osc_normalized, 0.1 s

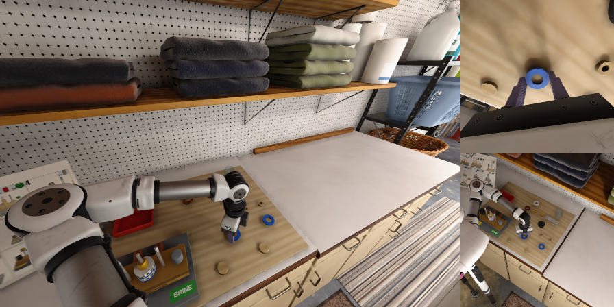R 552 -175 30, 0 1 -100, 71 -70 0, 45. Base. Camera 253 -35 557, 79 -33 -51, -39 -92 0

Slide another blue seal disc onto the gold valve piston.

[0.001, 0.001, 0.020, 0.000, 0.000, 0.000, 0.44, 0.000, 0.000, 0.000]
